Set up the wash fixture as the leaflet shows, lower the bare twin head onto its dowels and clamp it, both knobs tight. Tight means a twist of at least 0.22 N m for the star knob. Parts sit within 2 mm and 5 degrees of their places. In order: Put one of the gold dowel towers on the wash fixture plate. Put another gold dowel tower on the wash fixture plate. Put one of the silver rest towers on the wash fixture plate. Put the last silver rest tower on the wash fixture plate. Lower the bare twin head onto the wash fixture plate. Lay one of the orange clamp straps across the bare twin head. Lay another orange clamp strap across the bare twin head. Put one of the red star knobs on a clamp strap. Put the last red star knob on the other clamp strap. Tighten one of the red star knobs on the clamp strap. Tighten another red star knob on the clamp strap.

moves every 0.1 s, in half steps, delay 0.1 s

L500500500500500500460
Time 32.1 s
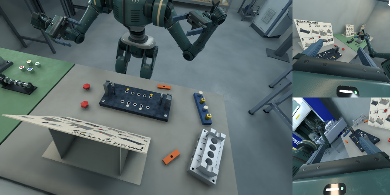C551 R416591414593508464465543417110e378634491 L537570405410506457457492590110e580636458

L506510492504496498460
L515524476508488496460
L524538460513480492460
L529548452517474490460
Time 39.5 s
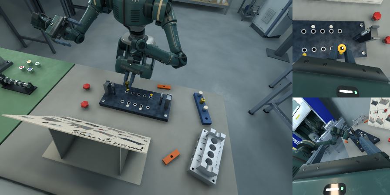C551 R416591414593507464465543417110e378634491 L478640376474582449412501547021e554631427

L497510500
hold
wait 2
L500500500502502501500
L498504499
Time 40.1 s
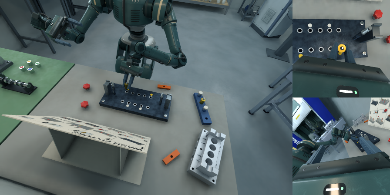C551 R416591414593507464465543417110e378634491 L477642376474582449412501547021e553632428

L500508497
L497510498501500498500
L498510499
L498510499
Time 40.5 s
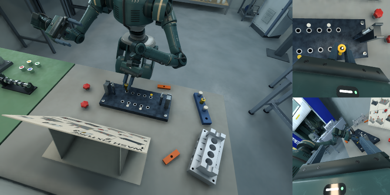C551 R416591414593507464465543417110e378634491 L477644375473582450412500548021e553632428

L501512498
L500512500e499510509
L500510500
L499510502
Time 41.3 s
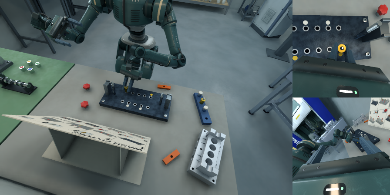C551 R416591414593508464465543417110e378634491 L476649375473583450412500548021e553634430

L500512500
L500510500
L500506500
L500506500502500501500
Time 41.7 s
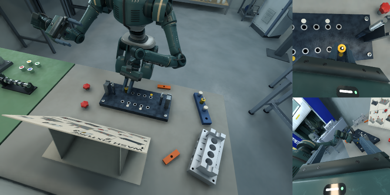C551 R416591414593507464465543417110e378634491 L476650375473582450412500548021e554635431

hold
hold
L500502500501500498521
L500500500
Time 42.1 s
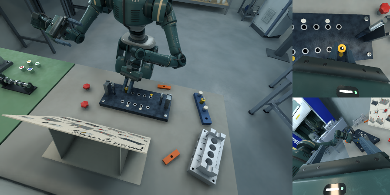C551 R416591414593507464465543417110e378634491 L476650375473582450412500548021e554635431

hold
L502494501
L507472510
L518452516499498502500
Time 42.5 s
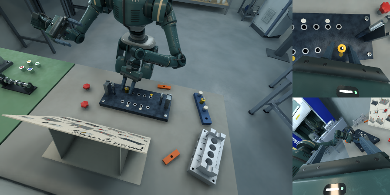C551 R416591414593507464465543417110e378634491 L476650375473583451412500548042e554635431

L547448514499492502500
L574460506500484500500
L597480496500480500500
L606494490500478500500
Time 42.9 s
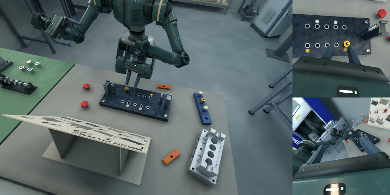C551 R416591414593507464465543417110e378634491 L485641378476582449410500543042e560631431

L610502488500476500500
L608502487498476499500e570478543
L607502488498476499500
L607500488498476499500
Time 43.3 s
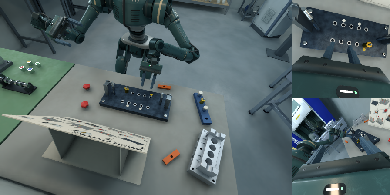C551 R416591414593507464465543417110e378634491 L508640375484582445404500527042e576627439

L608500487498476499500
L610502488500476500500
L610502488500476500500e549468552
L609500489498476499500e534484552
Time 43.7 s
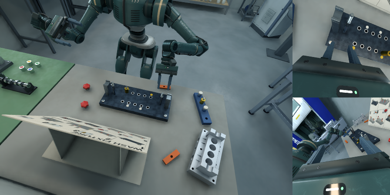C551 R416591414593507464465543417110e378634491 L530640373494581442401500510042e590619450

L607500488498476499500
L610502488498474499500
L610502488498474499500
L607502488498476499500
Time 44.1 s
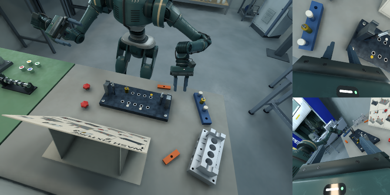C551 R416591414593507464465543417110e378634491 L553640371504581441400500493042e595617460

L597500488498478499500
L585500492500480500500
L566500493501484498500
L550502496500490497500
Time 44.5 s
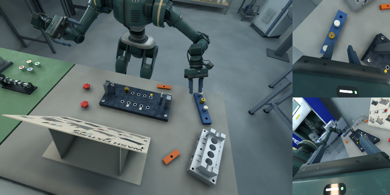C551 R416591414593507464465543417110e378634491 L573640369513580442403499478042e596620466

L527502497498494499500
L510500500
hold
hold
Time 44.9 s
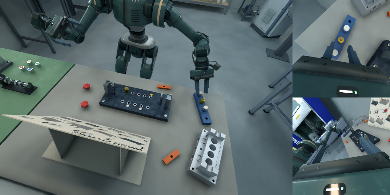C551 R416591414593507464465543417110e378634491 L580640369516580442404500473042e596621467

L504516488501500498500
L507532476
L511540471
L508540471
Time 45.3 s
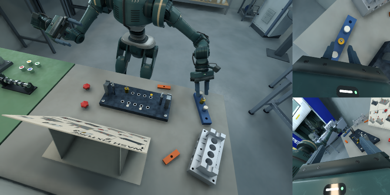C551 R416591414593507464465543417110e378634491 L581643366517580443404500473042e595620466

L506534477
L506526482
L503514490
hold
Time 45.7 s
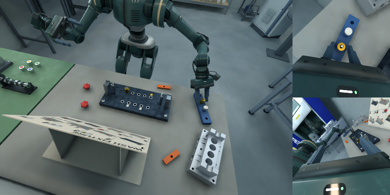C551 R416591414593508464465543417110e378634491 L583650361517580443404501472042e595621463

hold
hold
L500500500500500500460
L500500500500500500460
L500500500500500500460
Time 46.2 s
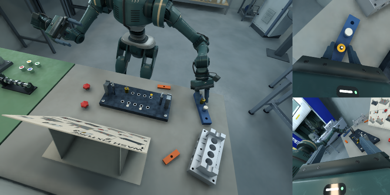C551 R416591414593507464465543417110e378634491 L583651361517580443404501473041e594621463

hold
hold
hold
hold
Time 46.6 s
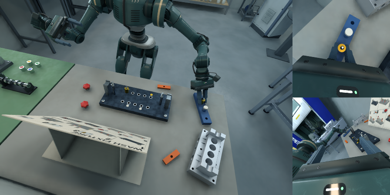C551 R416591414593507464465543417110e378634491 L583651361517580443404501472021e594621463

hold
L500474500
L494448501500502500500
L465438507500508500500
L432450513500514500500
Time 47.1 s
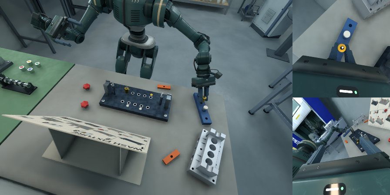C551 R416591414593508464465543417110e378634491 L582644361516580443404500474021e595619462

L410470516500518500500
L401486518500520500500
L397494520500522500500
L394496520499522502500
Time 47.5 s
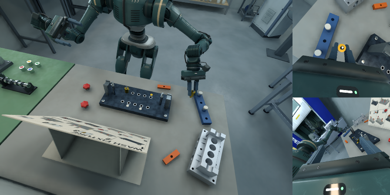C551 R416591414593508464465543417110e378634491 L563639364509580441401501486021e595616459

L394496520499522502500
L396496519499522502500
L395496516500522500500
L395496513502522501500
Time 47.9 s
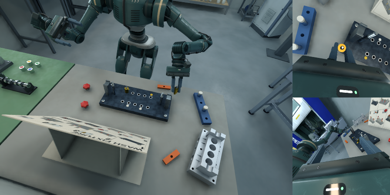C551 R416591414593508464465543417110e378634491 L541638368500580440400501502021e594614453

L393496505500522503500
L397498495499520502500
L409502489499518502500
L425508488500516500500
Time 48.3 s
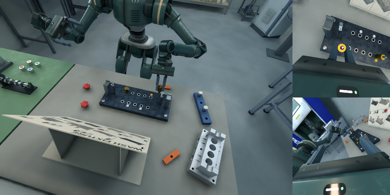C551 R416591414593508464465543417110e378634491 L520638368491580441401501516021e584620442

L451520492500510500500
L476528495499506502500
L493522500
hold
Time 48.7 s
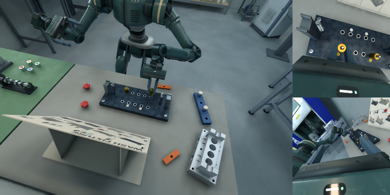C551 R416591414593508464465543417110e378634491 L511642367486580441403500523021e576625438

hold
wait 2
L500502500501500498500
L501504498
L503508500
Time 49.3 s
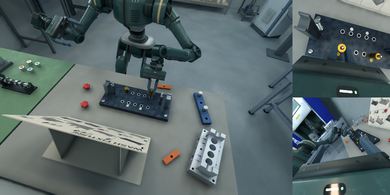C551 R416591414593507464465543417110e378634491 L511643367486580442403500523021e576625438

L503510500
L502510501
L500510500
L500510500
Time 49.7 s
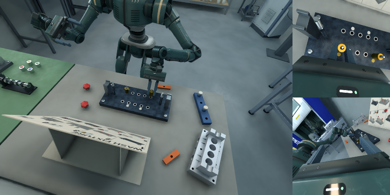C551 R416591414593507464465543417110e378634491 L511645366487580442403500523021e577625439

L500510500
L499510502
L500510500
L500512500
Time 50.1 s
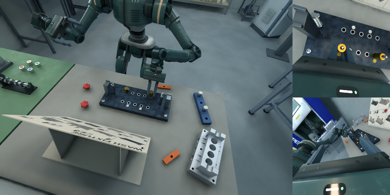C551 R416591414593507464465543417110e378634491 L511647367487580442403500523021e577626440

L500510500
L500510500
L500510500
L500510500
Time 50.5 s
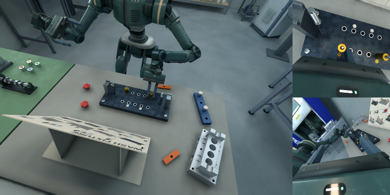C551 R416591414593507464465543417110e378634491 L511649367487580442403501523021e577627440

L500510500
L500506500
hold
L500506500503500500500
hold
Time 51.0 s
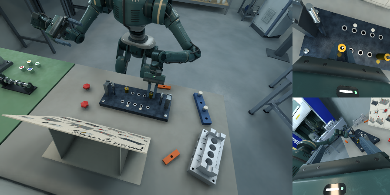C551 R416591414593507464465543417110e378634491 L511650367487580442403500523021e577627441

hold
L500502500500500500521
L500500500
hold
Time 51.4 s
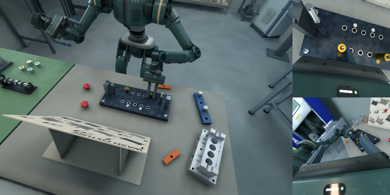C551 R416591414593507464465543417110e378634491 L511650367487580442403500523026e577627441

L500494503
L505470511
L513444519500498500500
L539428514500492500500
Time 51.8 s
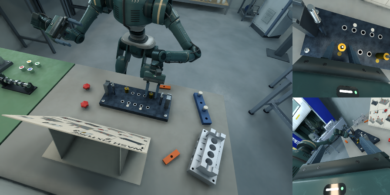C551 R416591414593507464465543417110e378634491 L511648367487580442403500523042e578626441

L568430502500484500500
L593446488500480500500e543458519
L605468477500478500500
L613486473500476500500
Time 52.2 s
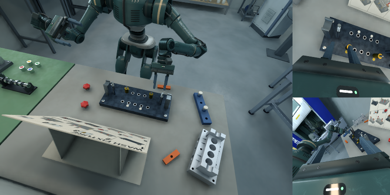C551 R416591414593507464465543417110e378634491 L524634368492580441401500514042e585618442

L615494474498476499500
L615498474498478499500e535476540
L615500474498478499500e523494536
L615506474498476499500e512508531
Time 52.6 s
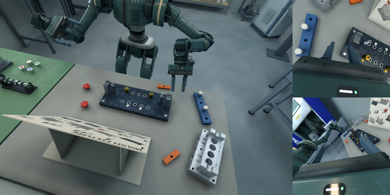C551 R416591414593507464465543417110e378634491 L548632363501580440400500497042e594611450

L614512476498476499500
L601522479498478499500
L584532482498480499500
L564534487500484500500
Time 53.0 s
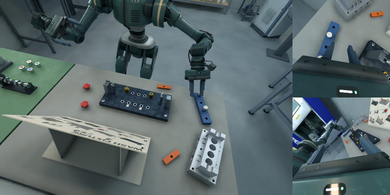C551 R416591414593507464465543417110e378634491 L571634358511579440402500481042e596613456

L547528489500488500500
L526516494
hold
hold
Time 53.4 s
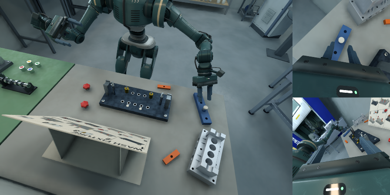C551 R416591414593508464465543417110e378634491 L581640356516579441404499473042e595615458

L499498502
hold
L500500500
L500504497
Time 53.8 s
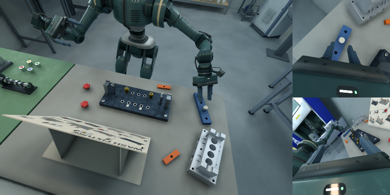C551 R416591414593507464465543417110e378634491 L581640356516579441404500473042e595615458

L502516487
L504528478500498497500
L507538470
L507540470500500500500
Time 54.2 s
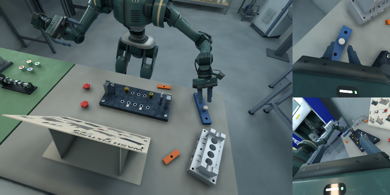C551 R416591414593507464465543417110e378634491 L582643354517579441404500472042e595615456

L506534475
L504526481
L503514490
L501504496
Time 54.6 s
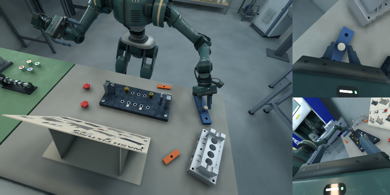C551 R416591414593508464465543417110e378634491 L583650349517579441404500472042e593617453

hold
hold
L500500500500500500460
L500500500500500500460
L500500500500500500460
